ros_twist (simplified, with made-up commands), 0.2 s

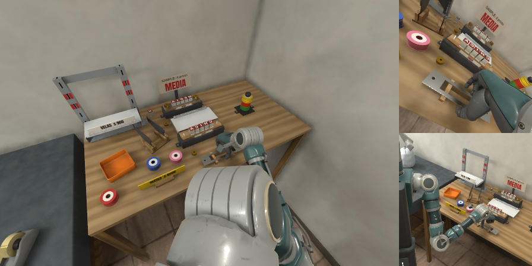R 121 -549 834, 1 1 -100, 70 -71 0, 35, tips 15 13 124, 15 81 126, 6 44 75, -10 40 66, -22 39 59. Base. Head -72 47. Camera 74 -80 1446, 22 -65 -73, -95 -32 0

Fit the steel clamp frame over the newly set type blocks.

twist: {linear: {x: 0.000, y: 0.001, z: -0.016}, angular: {x: 0.00, y: 0.00, z: 0.00}}
gripper: {position: 0.034}
thumb: {thumb_x: 0.000, thumb_y: 0.000, thumb_z: 0.000}
index: {index_x: 0.000, index_y: 0.000, index_z: 0.000}
middle: {middle_x: 0.000, middle_y: 0.000, middle_z: 0.000}
ring: {ring_x: 0.000, ring_y: 0.000, ring_z: 0.000}
little: {little_x: 0.000, little_y: 0.000, little_z: 0.000}
cmd_vel: {linear: {x: 0.000, y: 0.000}, angular: {z: 0.00}}
head: {pan: 0.00, tilt: 0.00}
